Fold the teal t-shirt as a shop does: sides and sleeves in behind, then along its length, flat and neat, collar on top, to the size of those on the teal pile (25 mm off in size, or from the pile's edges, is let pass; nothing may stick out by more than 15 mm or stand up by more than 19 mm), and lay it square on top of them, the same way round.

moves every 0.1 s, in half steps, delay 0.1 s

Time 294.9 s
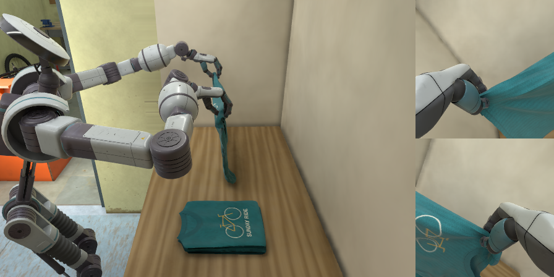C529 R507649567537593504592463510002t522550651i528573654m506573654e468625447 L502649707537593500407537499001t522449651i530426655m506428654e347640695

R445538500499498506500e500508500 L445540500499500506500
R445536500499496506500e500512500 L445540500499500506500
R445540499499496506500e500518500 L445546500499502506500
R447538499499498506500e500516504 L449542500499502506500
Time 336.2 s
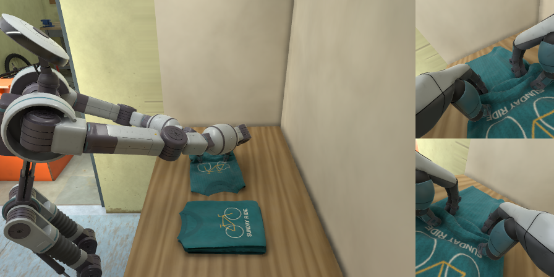C529 R516744636481598504485493599032t522533653i530585655m506586654e456665536 L483743633518598507505507400032t522467653i530415655m506414655e375688659

Rt500505499 Lt499506501m499501500
Rt500503500
Lt499505501
Rt499499500i500501500 L501508498m500501500
hold
Rt499499500
Rt500501500i500499500 Lt500499500i500503500m500503500
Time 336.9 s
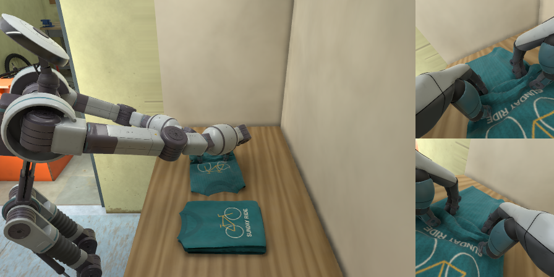C529 R516744637481598504485493599028t522536652i530584654m506586654e456665536 L483743633519598508505507400034t521469653i530415655m505415655e375689659

R503506499502502501500t500505499i500496499m500498500 L501508498502502501500t500495499i500504499m500502499
Rt500512497i500492498m500496499 Lt501487497i500509498m500504499
R501506498503500499500t501521494i499487496m500493498 L500508500504500502500t502477494i500514496m501507498
Rt502524491i499485495m500491497 Lt502472491i500517495m501509497
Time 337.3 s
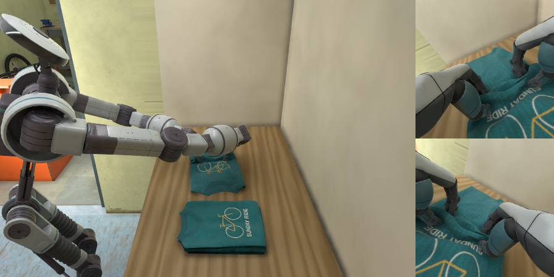C529 R516744636481598505485492599014t522545650i530577653m506583653e457666534 L483743633518598509504508400016t522458651i530424653m506419654e375689659

R501504498502500501500t502520493i500487496m500492498 Li500514495m500509497
Ri500488496m500493498 L501504498502500501500t501485494m500507498
Ri500488496 Lt501486495i499511497
Rm500493498 Lt501488496i499510497m500505499
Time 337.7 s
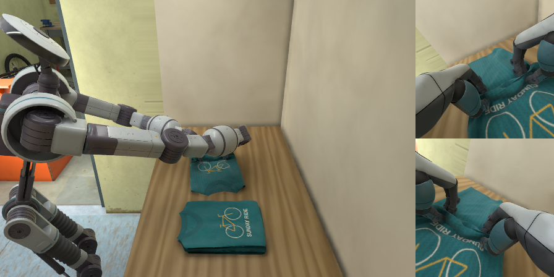C529 R516744636481598506485491598007t522549650i530575652m506579653e457667533 L483744633518598510505510401004t523450649i530427652m506424652e376689659

Ri500488497
Rt502518493i500486496m500493498 Lt501486495i500512496m500506499
Rm500492498 Li500513496
Rt502519493i499485495 Lt502482493i500515495m500507498
Rm500492498 Lt502481493i499515495m500508498
Rt502520492i499485495m500492497 Li499516494
Rt502521491i500484494m500491497 Lt502480492
Lt502479492i500517494m501508497
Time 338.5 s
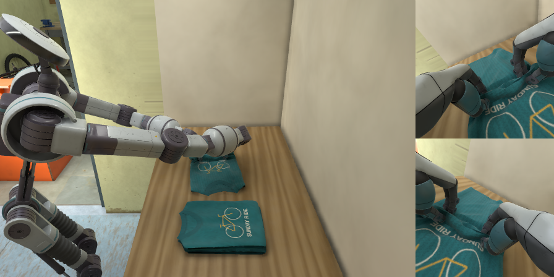C529 R516744637481598506485491598006t522549651i530574653m505578653e457667533 L483743633518598510504510401003t523450651i529427654m506426653e376688659

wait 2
Li500518493m500509497
R503502499i499484494 L500502500t502479491
R503498499498500499500 L502496501498500499500
R502492501 L502490501t502478491
R500486500498500499500t503522491 L500486500496500500500i499519493m501509496
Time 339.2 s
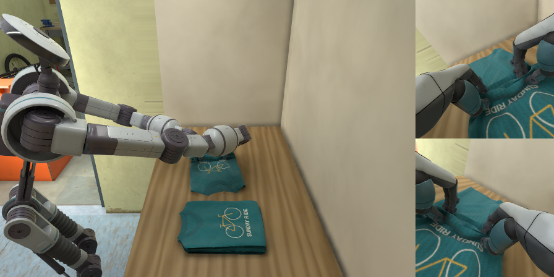C529 R517743636481598506485491598006t522549651i530574653m505577653e457666532 L483742633518598510504509401003t523451651i530427654m505427654e376688659

R498482499497500501500m501492497 L500482500
R500480500497500501500i499484494 L499480502
R499480502498500499500 L499480502498500499500t502477491
R499482502498500499500 L499482502e501488507
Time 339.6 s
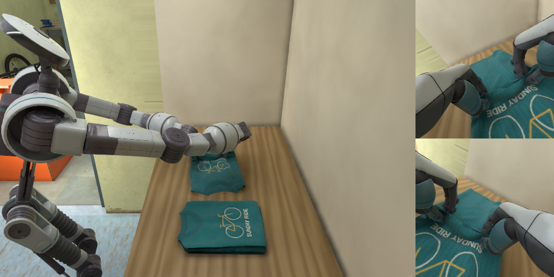C529 R516739637481598504485493599006t522549651i529574653m506577653e459665531 L483738633518598508504507400003t523451651i529428654m506428654e375687660

R500486500m500492497 L500484500497500501500
R500488500497500501500 L503488499497500501500t502476490i500519492m501509496
R501494498 L500496500
hold
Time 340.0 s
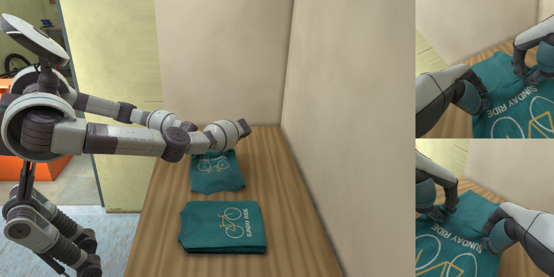C529 R517736636481598502485495599006t522549651i529574653m506576653e459663531 L483735633518598506504506400003t523451651i530428654m506428654e376685661

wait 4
Rt502521491
Rt501512496i500489497m500495499
Rt500497501i500499500m500499500
Rt499488502i501505501m500503501
